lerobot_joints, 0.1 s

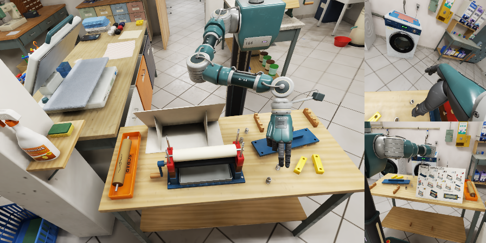R joints 78 24 -84 85 40 -74 93, 680 -5 1052, 14 21 -97, 92 -38 5, 96, tips 15 -12 123, 24 106 124, 7 106 125, -10 40 66, -21 39 60. Torso joints 797. Base. Camera 1078 -307 1630, -70 -8 -71, -2 99 -10
{"j1.pos": 78.2, "j2.pos": 24.3, "j3.pos": -83.6, "j4.pos": 85.4, "j5.pos": 39.6, "j6.pos": -74.3, "j7.pos": 93.1, "grip.pos": 100, "thumb_x.pos": 15.2, "thumb_y.pos": -12.0, "thumb_z.pos": 122.9, "index_x.pos": 23.6, "index_y.pos": 106.0, "index_z.pos": 124.2, "middle_x.pos": 6.6, "middle_y.pos": 105.8, "middle_z.pos": 124.8, "ring_x.pos": -10.0, "ring_y.pos": 40.4, "ring_z.pos": 65.7, "little_x.pos": -21.1, "little_y.pos": 39.3, "little_z.pos": 59.7, "t1.pos": 796.9, "forward.pos": 0.0, "left.pos": 0.0, "turn_left.pos": 0.0}

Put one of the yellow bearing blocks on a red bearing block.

{"j1.pos": 73.5, "j2.pos": 18.3, "j3.pos": -85.8, "j4.pos": 85.0, "j5.pos": 32.4, "j6.pos": -76.9, "j7.pos": 106.4, "grip.pos": 100, "thumb_x.pos": 15.3, "thumb_y.pos": -12.1, "thumb_z.pos": 122.9, "index_x.pos": 23.5, "index_y.pos": 106.3, "index_z.pos": 123.8, "middle_x.pos": 6.5, "middle_y.pos": 106.0, "middle_z.pos": 124.8, "ring_x.pos": -10.0, "ring_y.pos": 40.3, "ring_z.pos": 65.7, "little_x.pos": -20.8, "little_y.pos": 39.3, "little_z.pos": 59.8, "t1.pos": 798.2, "forward.pos": 0.0, "left.pos": -0.1, "turn_left.pos": 0.0}
